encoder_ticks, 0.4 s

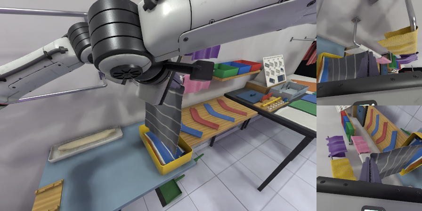R joints 136 6 -104 103 78 -100 34, 510 -59 437, 79 -38 -49, -35 37 -86, 2. L joints 95 33 -70 100 51 -69 -54, 654 71 432, 84 -28 -46, 35 -37 86, 2. Torso joints 383. Base. Head 0 32. Camera 159 0 574, 85 0 -53, 0 -100 0
3595,2111,864,3220,2940,906,2440,2,3131,2424,1250,3182,2632,1258,1435,2,383,0,0,2048,2047,2411

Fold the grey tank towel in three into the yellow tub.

3592,2055,790,3092,2983,906,2447,1,3121,2333,1249,2981,2729,1392,1231,0,383,0,0,2048,2048,2411
